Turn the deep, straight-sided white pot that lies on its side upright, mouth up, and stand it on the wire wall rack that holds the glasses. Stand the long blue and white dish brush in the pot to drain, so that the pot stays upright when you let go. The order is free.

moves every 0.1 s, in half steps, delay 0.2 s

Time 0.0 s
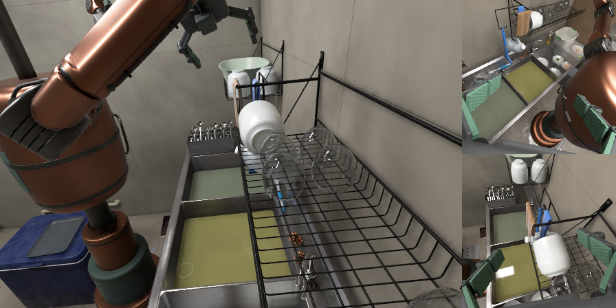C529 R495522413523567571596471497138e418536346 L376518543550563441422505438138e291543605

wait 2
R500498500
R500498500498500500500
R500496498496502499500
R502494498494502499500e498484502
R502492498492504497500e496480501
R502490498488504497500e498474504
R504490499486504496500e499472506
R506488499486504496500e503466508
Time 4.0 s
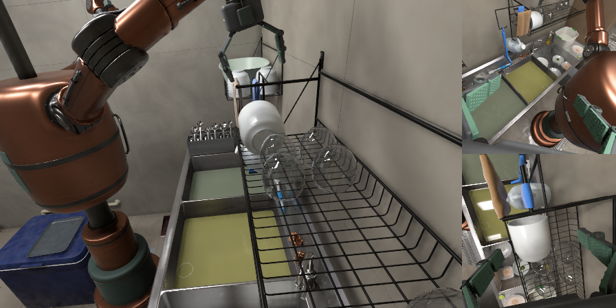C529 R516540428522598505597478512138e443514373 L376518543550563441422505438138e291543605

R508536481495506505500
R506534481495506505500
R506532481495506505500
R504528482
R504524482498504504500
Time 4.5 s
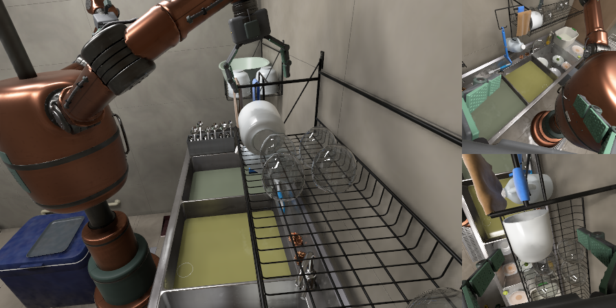C529 R518548424517598501598483509138e445517373 L376518543550563441422505438138e291543605

R504520484498504504500
R502516486
R502512488498504502500
R499508492
hold
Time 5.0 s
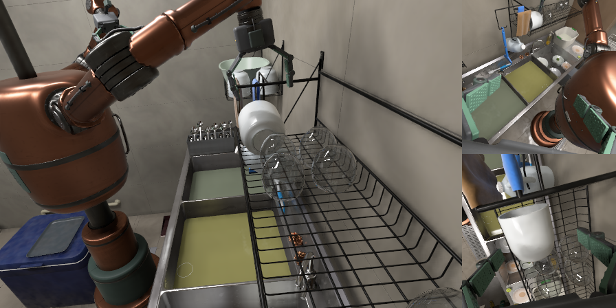C529 R519553421515599498599486506138e446520373 L376518543550563441422505438138e291543605

R500502498
hold
hold
R498500500
hold
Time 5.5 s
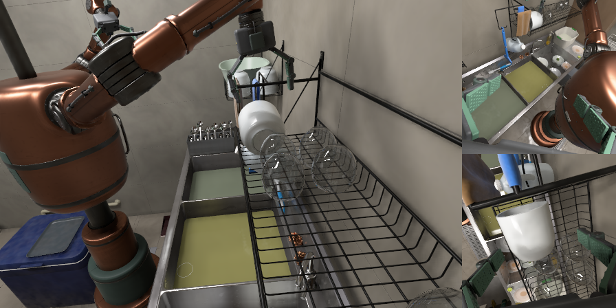C529 R519554420514599498599486505138e447522372 L376518543550563441422505438138e291543605

hold
R498508500501500506500
R496520499500500512500
R492538497501500522500
R490554497502500529500
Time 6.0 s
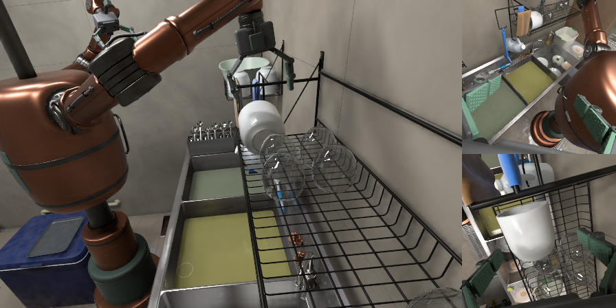C529 R519554420514599498599486505138e447522372 L376518543550563441422505438138e291543605

R490572497504500531500
R490582497505500527500
R492582497504500519500
R494572499
R494560499
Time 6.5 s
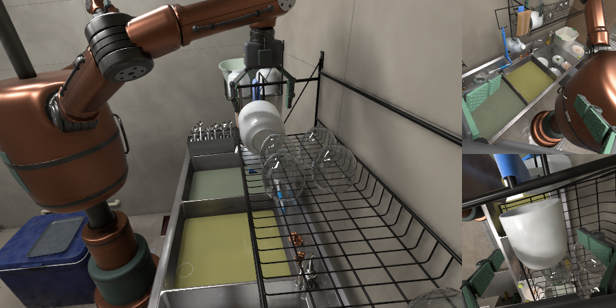C529 R517566419495600499600505505138e445513378 L376518543551563441422505438138e291543605

R494550501
R494544501
R496538501
R498526500
R498514500
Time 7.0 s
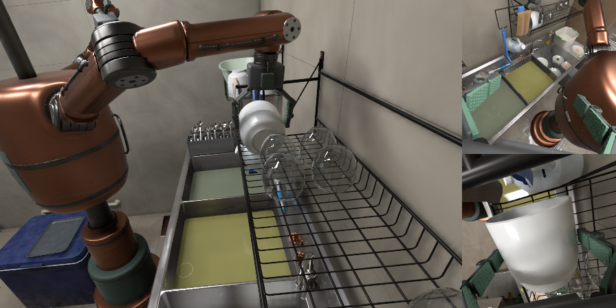C529 R516578419491600500599509506138e447517376 L376518543550563441422505438138e291543605

hold
hold
hold
R500500500500500500460
R500500500500500500460
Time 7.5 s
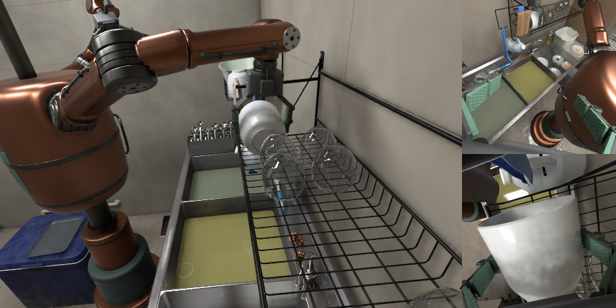C529 R516582419491600500599509506138e447519375 L376518543550563441422505438138e291543605

R500498500500500500460
R500498500500500500460
R498498500500500500490
R498498500500500500490
R498498500500500500490
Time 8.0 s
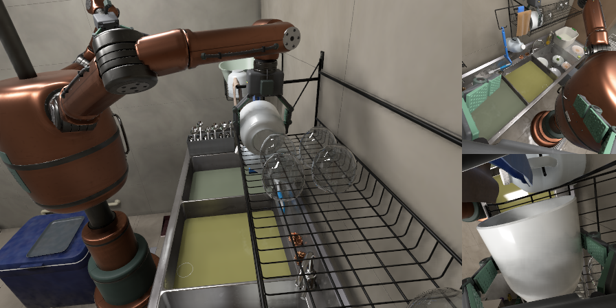C529 R516582419491600500599509506132e447519375 L376518543550563441422505438138e291543605

hold
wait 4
R498498498
hold
hold
hold
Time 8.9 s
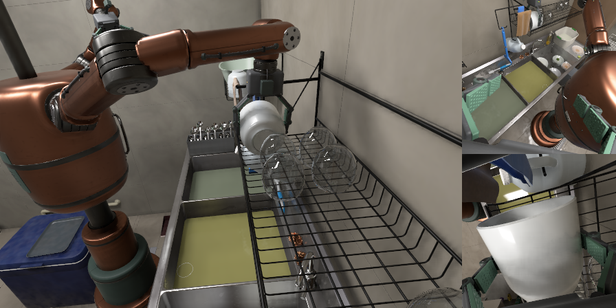C529 R516582419492600500599508506131e447519375 L376518543550563441422505438138e291543605

R498480500
R500458500
R502422502502502496500
R506396503507504493500
R512374500514508484500
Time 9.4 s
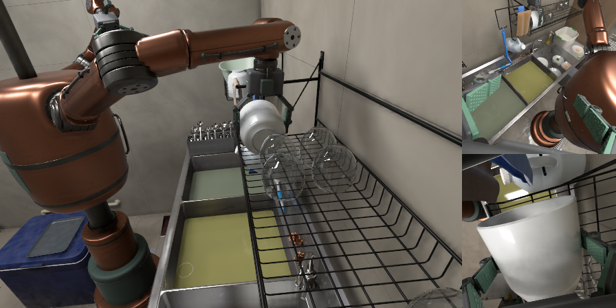C529 R516580419491600500599509506131e447519375 L376518543550563441422505438138e291543605

R517372492521512476500e510560471
R526388487528514471500e517598464
R529414479530518468500e520614466
R531438476533518466500e510608465
R531456476533520466500e497592463
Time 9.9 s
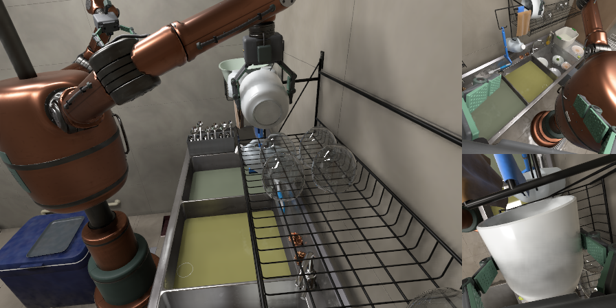C529 R519558419503599511600497501131e447525371 L376518543550563441422505438138e291543605

R529468475533520466500e485582460
R530472473533520466500e482586464
R530476472533520466500e482588467
R528478467533520466500
R527482463533522466500
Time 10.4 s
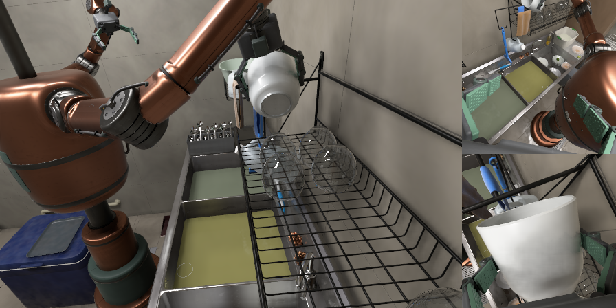C529 R526549414529590531595475484131e447546364 L376518543550563441421505438138e291543605

R521482458532524468500
R516482452532526468500
R511482447530528470500
R508484438530530472500
R503486430530532473500
